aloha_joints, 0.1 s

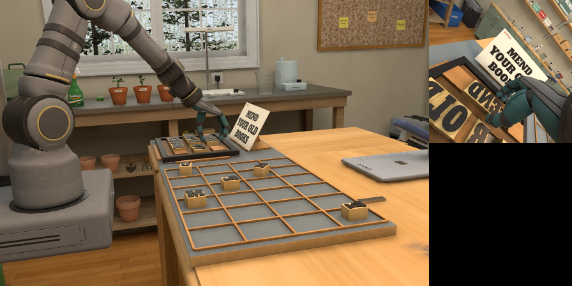R joints -39 20 3 108 -51 33 83, 455 269 53, 0 1 -100, 100 -4 0, 39, tips 13 13 105, 18 65 106, 4 64 105. Torso joints 533. Base. Camera 224 -803 297, 21 95 -23, 97 -23 -4
[-0.682, 0.353, 0.050, 1.892, -0.889, 0.576, 1.452, 0.48, 0.013, 0.013, 0.105, 0.018, 0.065, 0.106, 0.004, 0.064, 0.105, 0.533, 0.000, 0.000, 0.000]

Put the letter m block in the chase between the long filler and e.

[-0.633, 0.281, 0.077, 1.907, -0.817, 0.583, 1.321, 0.48, 0.013, 0.013, 0.105, 0.018, 0.065, 0.106, 0.004, 0.064, 0.105, 0.533, 0.000, 0.000, 0.000]
